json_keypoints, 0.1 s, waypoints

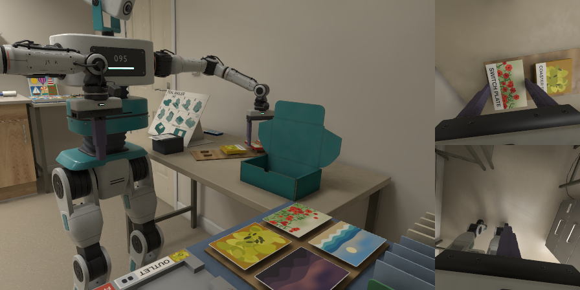R 310 -169 154, 0 0 -100, 0 -100 0, 0. L 291 647 49, 0 0 -100, -50 -87 0, 94. Base. Camera 1130 -545 415, -66 70 -26, 72 69 2
{"right": {"points": [309.8, -169.0, 273.9, 309.8, -159.4, 153.9, 309.8, -179.4, 154.0]}, "left": {"points": [290.9, 647.5, 169.3, 262.9, 597.8, 49.2, 319.9, 697.1, 49.4]}, "base": [0.0, 0.0, 0.000]}

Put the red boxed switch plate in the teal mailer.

{"right": {"points": [310.5, -169.4, 274.0, 310.1, -159.1, 154.1, 310.1, -179.2, 154.0]}, "left": {"points": [292.5, 637.5, 212.4, 264.8, 589.0, 92.7, 319.9, 685.1, 92.2]}, "base": [0.2, -0.2, 0.000]}
